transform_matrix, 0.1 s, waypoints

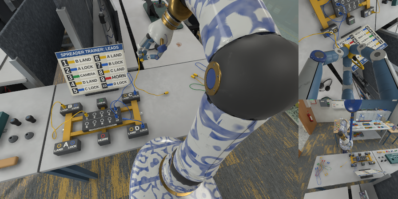R 455 51 1249, 17 52 -84, 66 57 49, 6, tips 0 -8 145, 12 5 146, -11 4 146. Base. Camera 10 134 1583, 56 -13 -81, -23 -97 0
matrix: -0.732 0.660 0.169 0.455 0.635 0.571 0.519 0.051 0.247 0.487 -0.838 1.249; gripper: 0.006; thumb: 0.000 -0.008 0.145; index: 0.012 0.005 0.146; middle: -0.011 0.004 0.146
base: 0.000 0.000 0.000

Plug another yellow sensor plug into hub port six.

matrix: -0.718 0.667 0.198 0.452 0.658 0.559 0.505 0.095 0.226 0.493 -0.840 1.217; gripper: 0.000; thumb: 0.000 -0.006 0.144; index: -0.009 0.001 0.135; middle: 0.010 0.001 0.135
base: 0.000 0.000 0.001
